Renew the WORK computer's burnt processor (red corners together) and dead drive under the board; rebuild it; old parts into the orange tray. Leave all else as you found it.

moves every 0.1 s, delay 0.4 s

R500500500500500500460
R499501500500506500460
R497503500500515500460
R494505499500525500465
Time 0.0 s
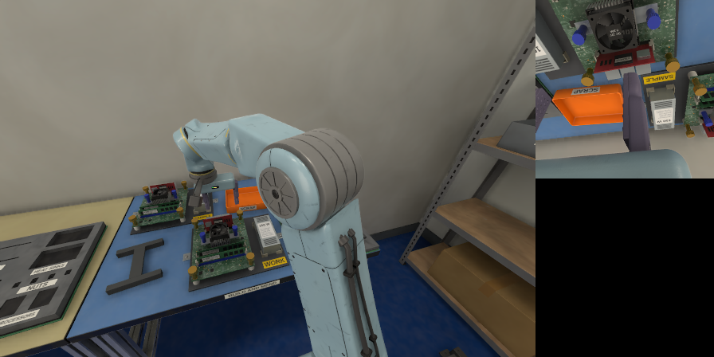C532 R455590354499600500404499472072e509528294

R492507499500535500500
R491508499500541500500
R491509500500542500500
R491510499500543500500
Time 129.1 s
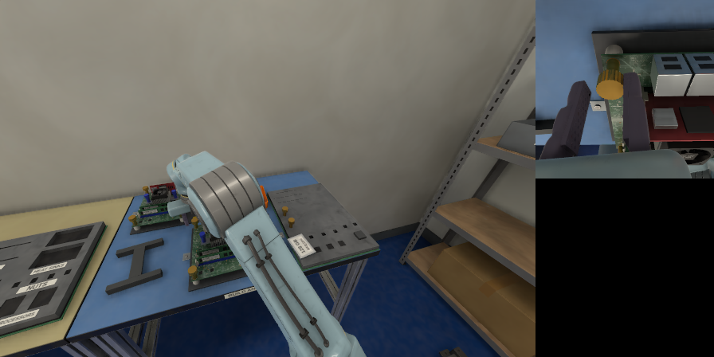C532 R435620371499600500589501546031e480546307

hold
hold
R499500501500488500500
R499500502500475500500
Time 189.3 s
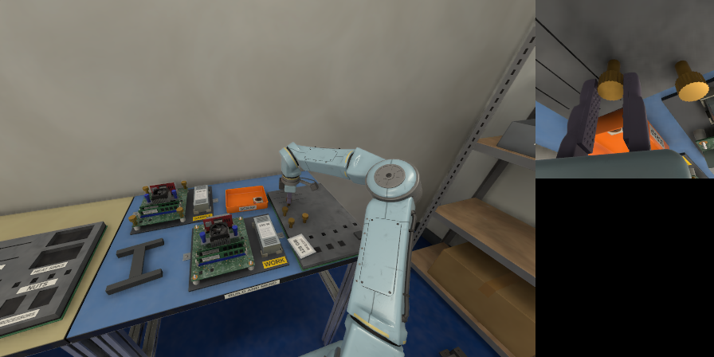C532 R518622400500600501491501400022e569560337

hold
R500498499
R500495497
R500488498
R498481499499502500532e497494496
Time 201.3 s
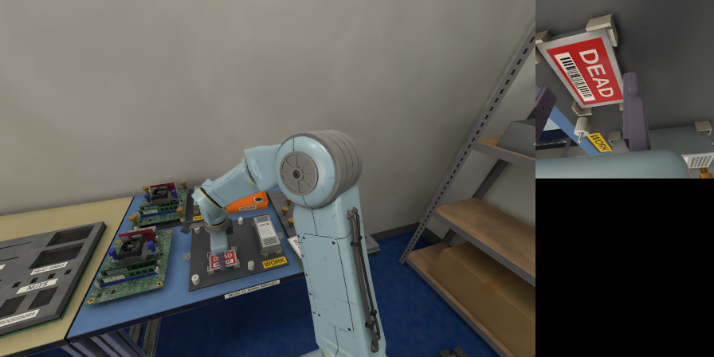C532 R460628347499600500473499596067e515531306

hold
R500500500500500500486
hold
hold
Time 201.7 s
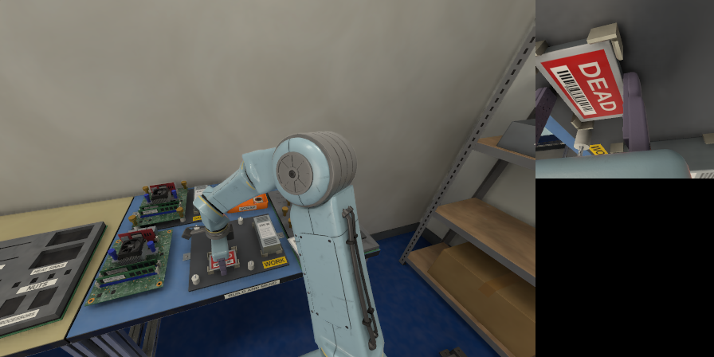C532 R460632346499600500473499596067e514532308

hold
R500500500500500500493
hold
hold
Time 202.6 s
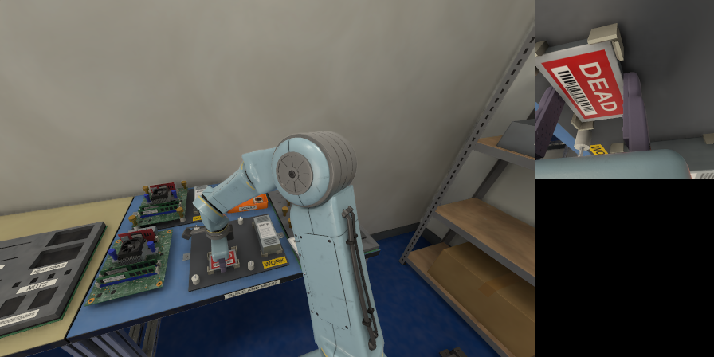C532 R460632345499600500473499596056e514532308

R501476516
R502481531
R504487546499501500500
R504491554e499517532
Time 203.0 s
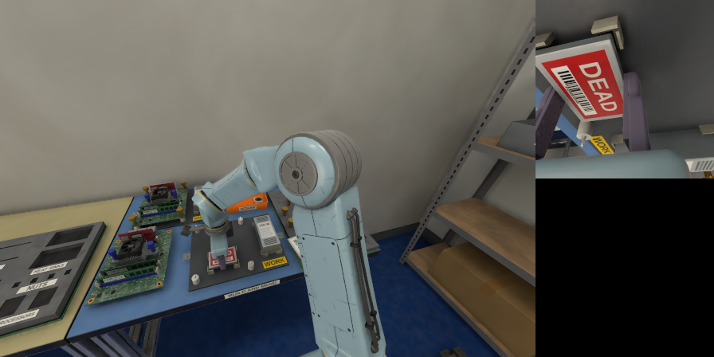C532 R460627346499600500473499596056e515531305

R504494559500501500500e498521536
R504496558501502500500e496523535
R504498557e494525535
R504500558
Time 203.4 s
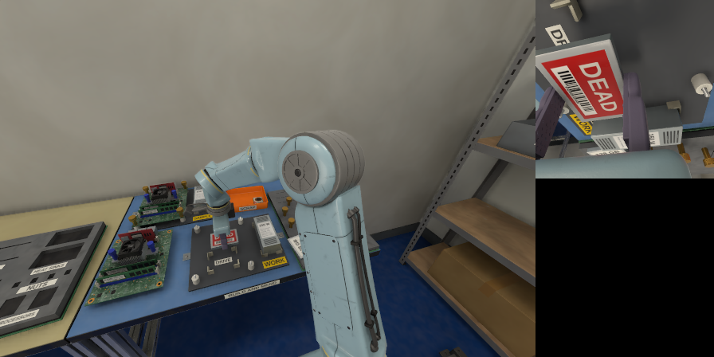C532 R461618358499600500473500596056e516532309

R504502558501501500500
R504504558
R504507551500501500500
R503508545500501500500
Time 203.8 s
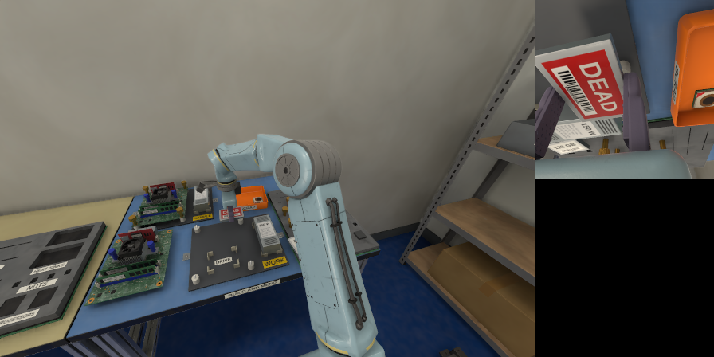C532 R463615384499600500475500597056e514543325

R502510534501501500500
R501512522
R501508512
hold
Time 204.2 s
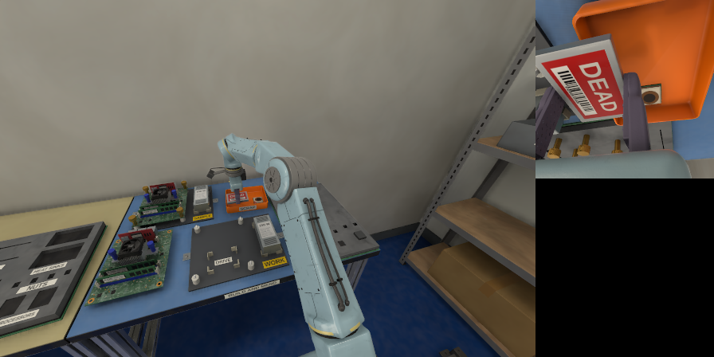C532 R465617408499600499477501597056e509559341

R500500500
hold
hold
R500504500
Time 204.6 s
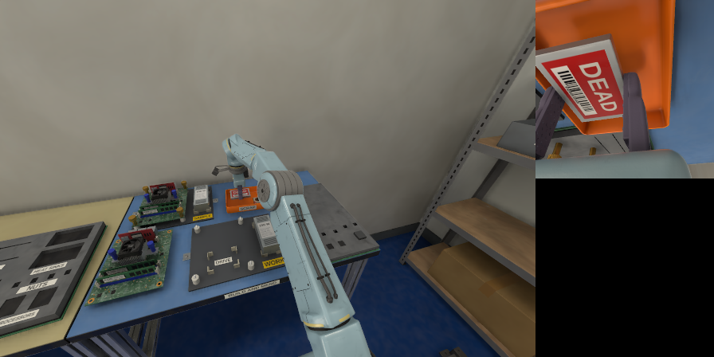C532 R465622419499600500477500597056e505571348

R499510501
R498515501
R498518501
R499518501
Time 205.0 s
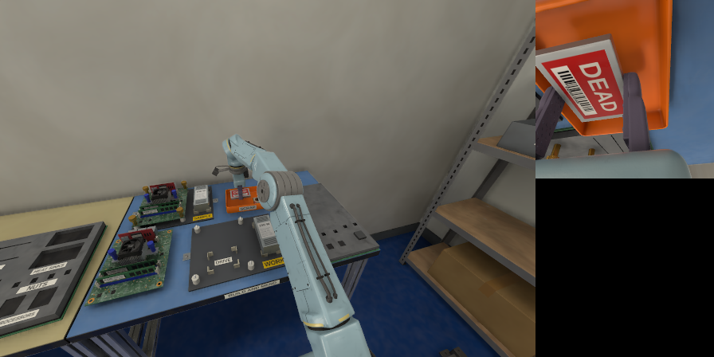C532 R465622419499600500477500597056e505571348

R500514500
R500508499
hold
hold
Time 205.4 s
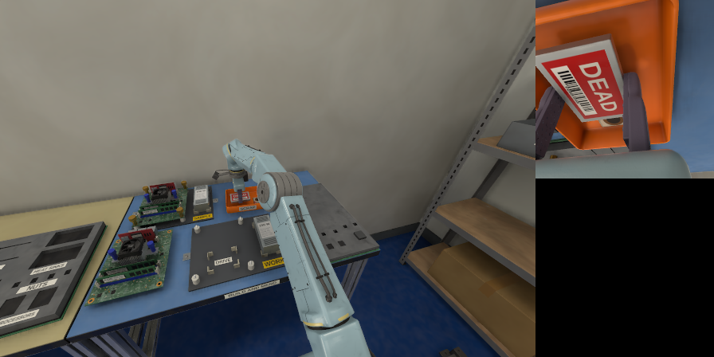C532 R464628420499600500478500597056e505573349

R500500500500500500510
R500500500500500500507
hold
hold
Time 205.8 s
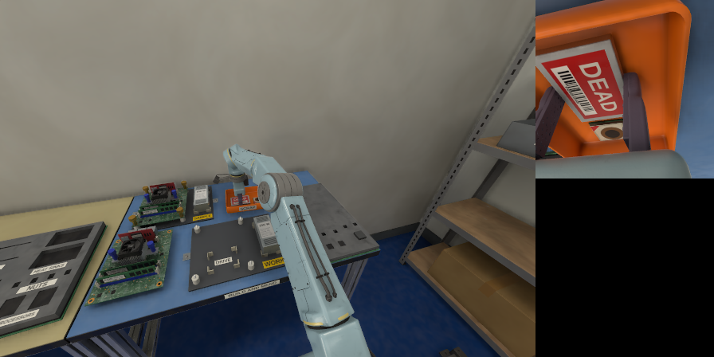C532 R464632420499600500478500597056e505573349

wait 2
R500499502
R499496503
R499488502
R500480500500500500503
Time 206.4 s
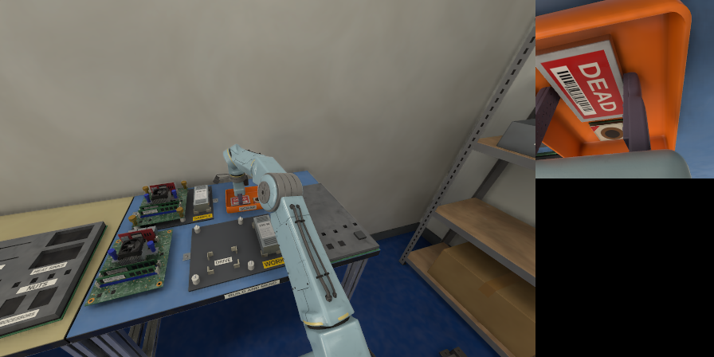C532 R464632420499600500478500597063e505573349

R501470499500499500500
R503465496500497500500
R509469486500491500500e514475489
R516478476500484500500
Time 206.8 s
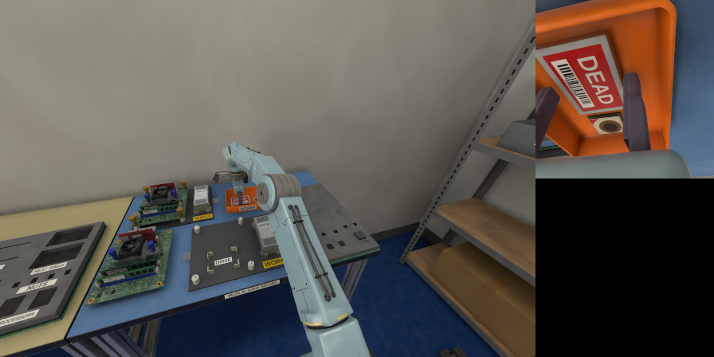C532 R464628420499600500478500597063e504574349

R521484471500480500500
R523489466500477500500
R526492462500474500500
R530493457500471500500
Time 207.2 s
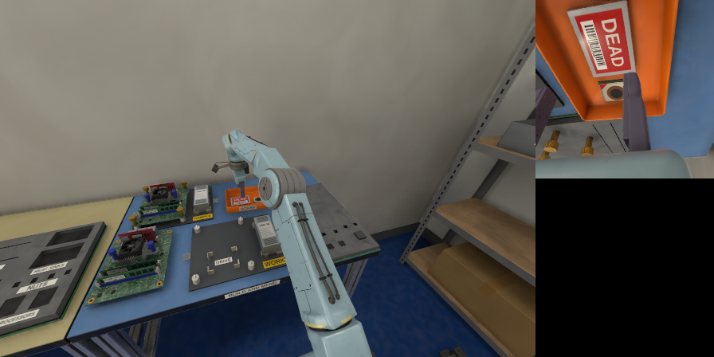C532 R467615416499600500468500595066e506568346

R533496454499469499500
R534499452499467499500e533469461
R535500450499466500500
R535503449499466500500
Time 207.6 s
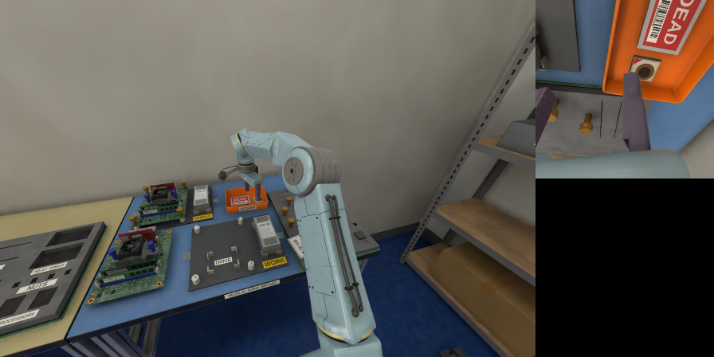C532 R478610401499600501435498576066e520549334

R533505450500466499500
R534507452500466499500
R535509451499467500500
R532514454499468500500
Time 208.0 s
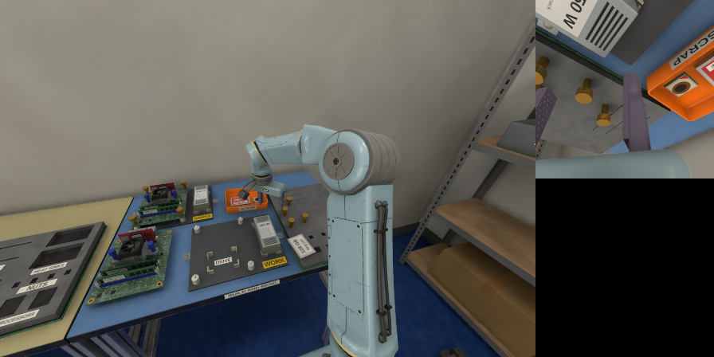C532 R493610379499600501406499535066e534535316

R529519457500470499500
R521520469500478499500
R512517483499488500500
R505512494499495500500
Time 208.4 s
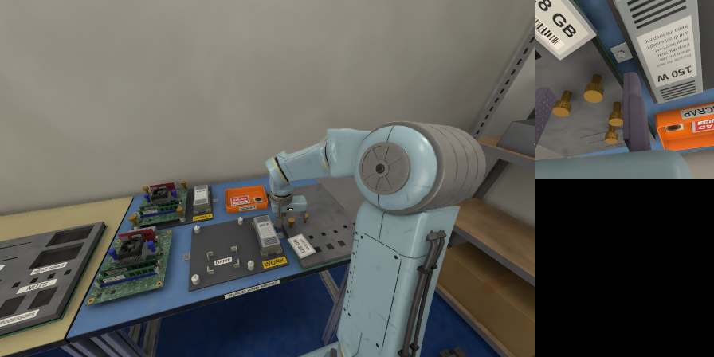C532 R508614358499600501401500485066e539525295

R502505498
hold
hold
R500507500
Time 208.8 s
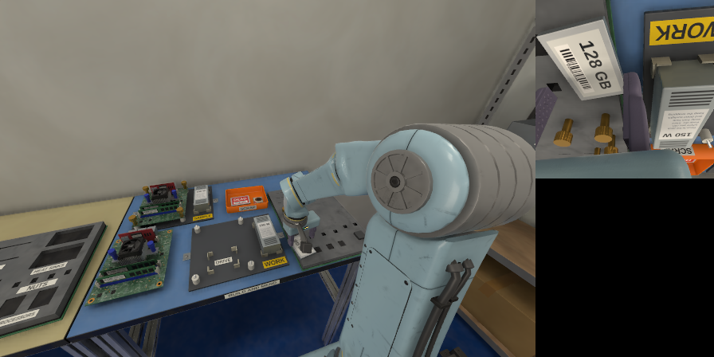C532 R516622346500600500409500458066e537522284

R500515501
R502514502
R504510502
hold
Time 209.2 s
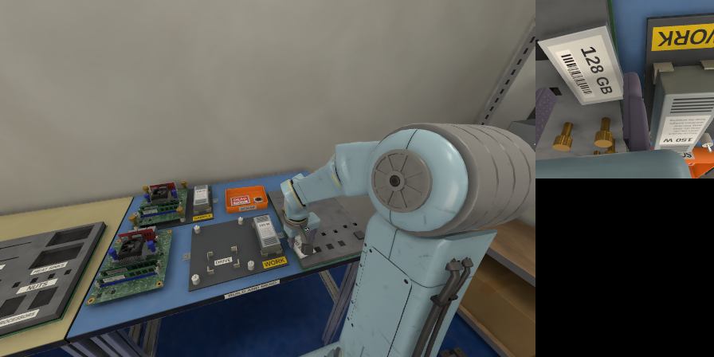C532 R516623346500600501409500458066e538523285

hold
hold
R500500500500500500487
hold
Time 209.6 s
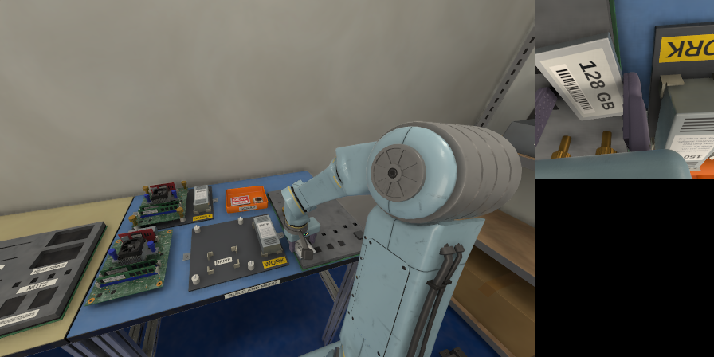C532 R517629347500600500409500458066e540524290

hold
hold
R500500500500500500493
hold
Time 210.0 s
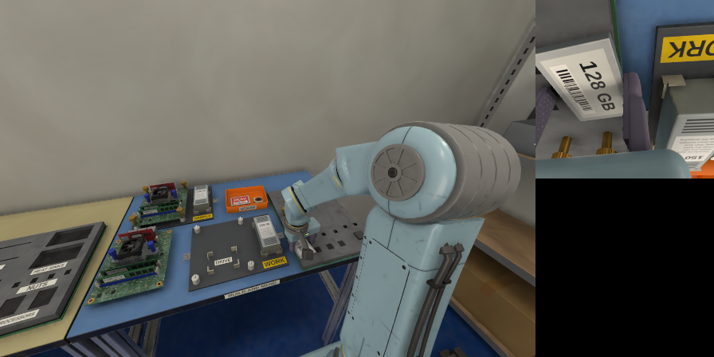C532 R517629347500600500409500458064e540524290

hold
hold
hold
hold
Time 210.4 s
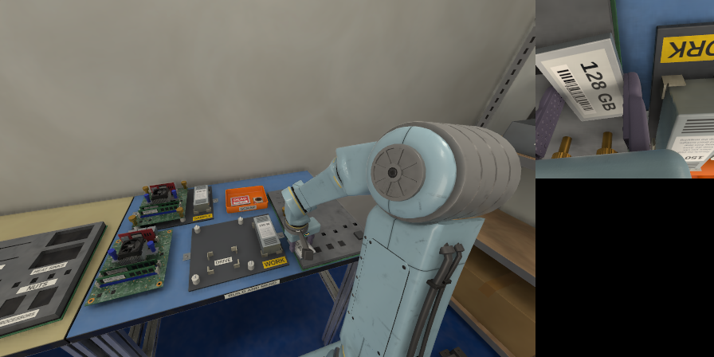C532 R517629347500600500409500458056e540524290

R500494500
R499486500500501500500
R495477500500504500500
R488471500500510500500
R475475499500521500500
R463481499500532500500
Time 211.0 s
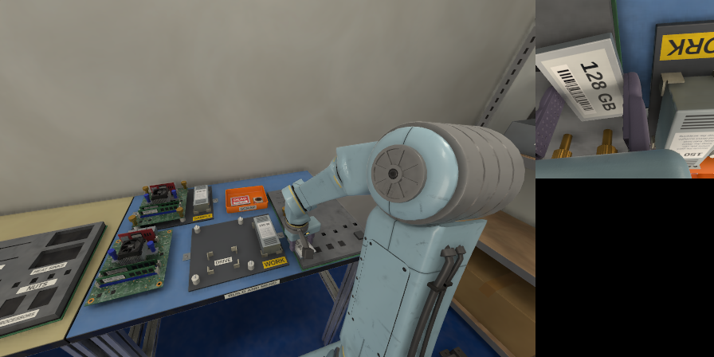C532 R517627347500600500409500458056e540524289

R460488500500535500500
R461493499500534500500e499503513
R461496500500533500500
R462498500500533501500
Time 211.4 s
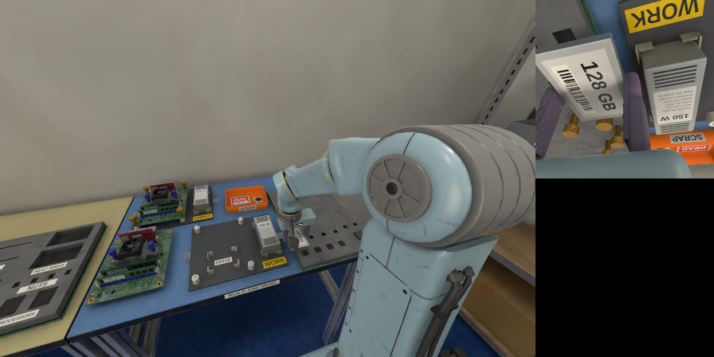C532 R509616347500600501402500481056e535522282

R462500499500533501500
R463502499500534500500
R461504500500534500500
R460507500500534501500
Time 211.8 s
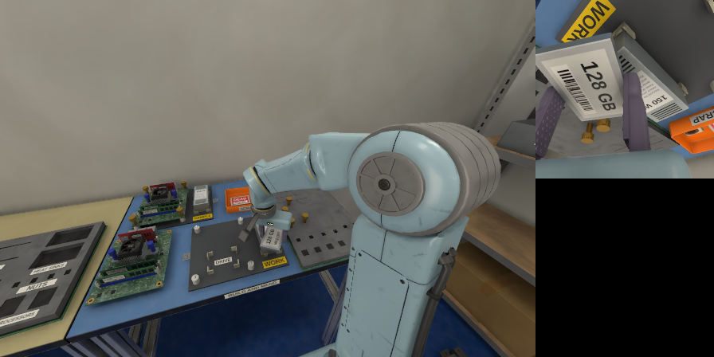C532 R492613346501600501405500532056e533523287

R462512499500534501500
R463517499500533500500
R470520500500526500500
R484519500500514500500e490508516
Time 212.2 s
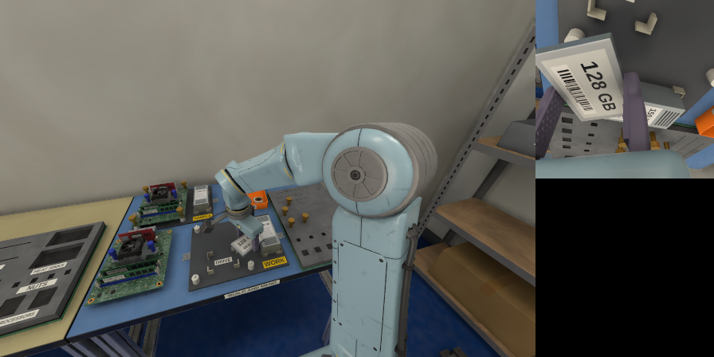C532 R475614346500600500434500575056e529525295

R496513500500506501500
R500506500
hold
hold
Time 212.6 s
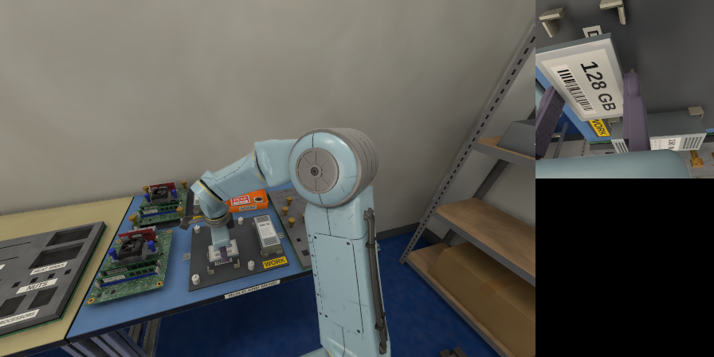C532 R461621346501600500470500595056e520530305

hold
R500506500
R500513500
R500514500
R500511500
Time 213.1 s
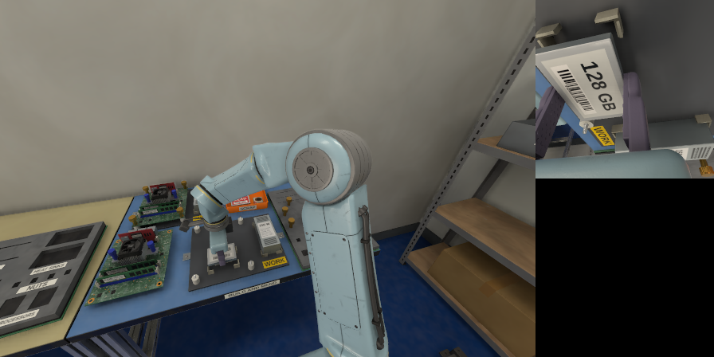C532 R460624346500600500473500596056e519531308

R500509500
R500509500
hold
hold
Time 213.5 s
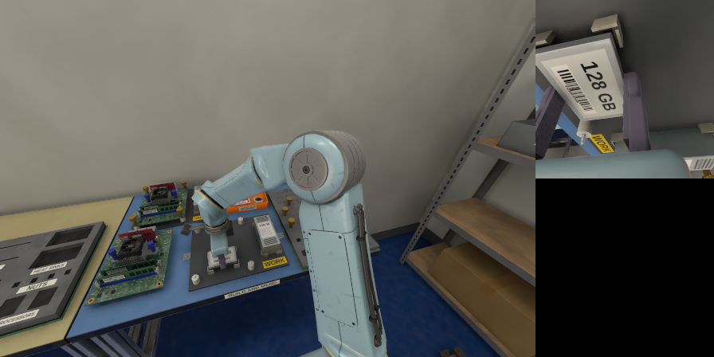C532 R460628346500600500473500596056e518532310

hold
R500500500500500500510
hold
hold
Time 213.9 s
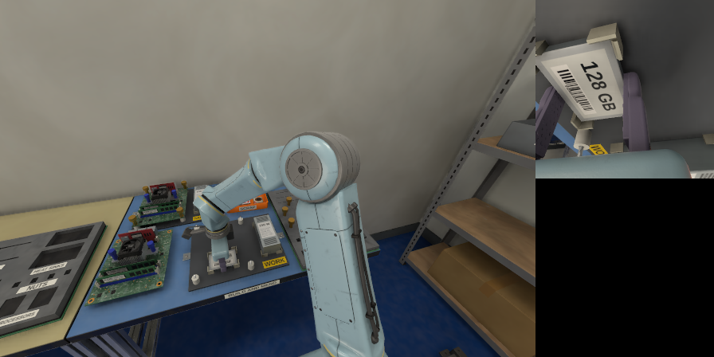C532 R460632346500600500473500596056e517533311

hold
hold
hold
R500499502
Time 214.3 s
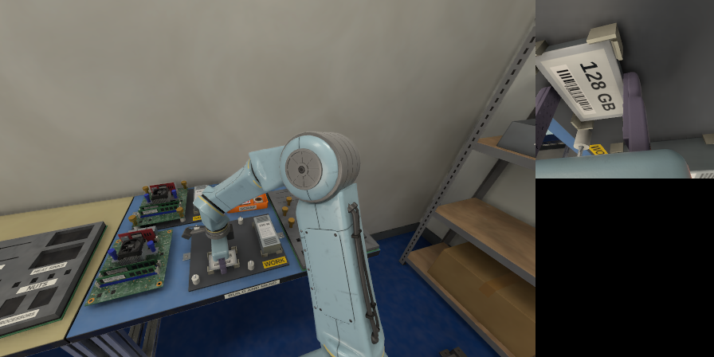C532 R460632346500600500473500596066e517533311

R499496503
R499489502
R498482500500500500497
R491477500
R480475500
R465475500
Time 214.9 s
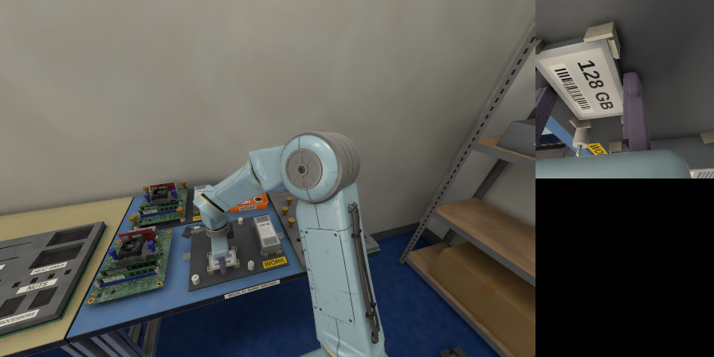C532 R460631346500600500473500596066e517533311

R453477500e478511511
R447481500e472515515
R446483500e467517514
R445484500e462520512
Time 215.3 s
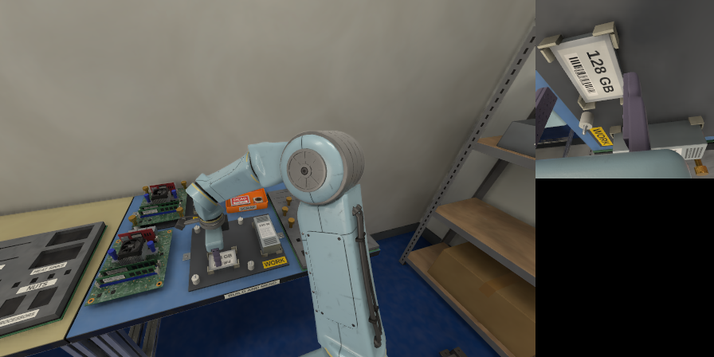C532 R455621346500600500473500596066e516532308

R445486500e459523510
R443489500e455527507
R445492500e452531504
R447496500e452534501
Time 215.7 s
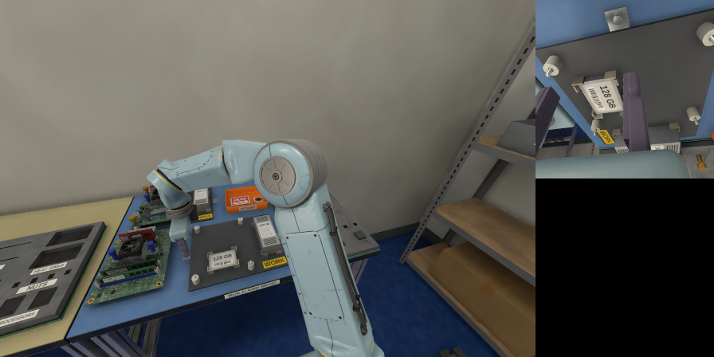C532 R433612346500600499473500596063e504538314

R454501500e455534499
R470508500
R486511501
R496507501
